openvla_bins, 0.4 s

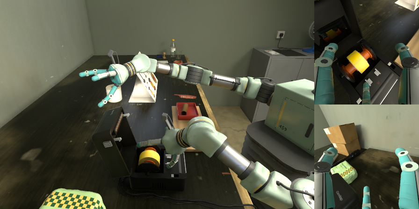R -247 -71 729, -75 46 -46, -40 24 89, 142, tips 0 -83 146, 71 41 147, -71 41 147. L 9 160 728, -49 33 80, 41 -73 55, 142, tips 0 82 147, 71 -41 147, -71 -43 146. Base. Camera 1456, -1 -88 -48

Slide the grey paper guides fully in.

129 127 128 128 128 128 255 128 128 128 128 128 128 128 128 128 128 127 128 128 128 128 255 128 128 128 128 128 128 128 130 128 128 128 128
